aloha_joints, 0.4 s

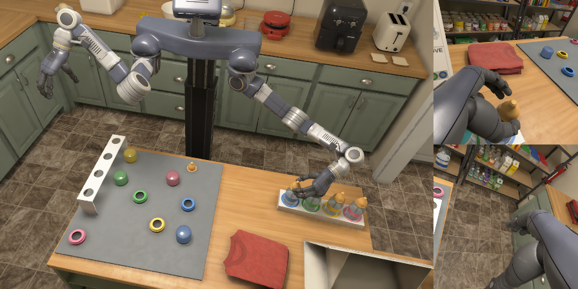R joints -8 108 46 95 -77 -115 -57, 400 -413 405, 0 0 -100, 91 -42 0, 96, tips 15 -12 123, 21 106 124, 4 106 125, -13 107 122, -28 104 102. L joints 71 68 -43 35 98 -104 -31, 449 504 140, -14 -73 -67, -98 19 -1, 42, tips 15 -19 124, 24 -74 125, 6 -77 126, -10 -41 66, -22 -39 59. Torso joints 611. Base. Camera 1206 244 1113, -68 -7 -73, -17 98 7
[1.242, 1.190, -0.750, 0.618, 1.706, -1.812, -0.549, 0.44, 0.015, -0.019, 0.124, 0.024, -0.074, 0.125, 0.006, -0.077, 0.126, -0.010, -0.041, 0.066, -0.022, -0.039, 0.059, -0.140, 1.880, 0.798, 1.666, -1.345, -2.011, -0.993, 1.00, 0.015, -0.012, 0.123, 0.021, 0.106, 0.124, 0.004, 0.106, 0.125, -0.013, 0.107, 0.122, -0.028, 0.104, 0.102, 0.611, 0.000, 0.000, 0.000]

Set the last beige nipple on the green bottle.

[1.247, 1.210, -0.735, 0.647, 1.712, -1.832, -0.511, 0.46, 0.015, -0.017, 0.124, 0.024, -0.076, 0.125, 0.006, -0.075, 0.125, -0.010, -0.041, 0.066, -0.022, -0.039, 0.059, -0.139, 1.880, 0.798, 1.666, -1.345, -2.011, -0.994, 1.00, 0.015, -0.012, 0.123, 0.021, 0.106, 0.124, 0.004, 0.106, 0.125, -0.013, 0.107, 0.122, -0.028, 0.104, 0.102, 0.611, 0.000, 0.000, 0.000]
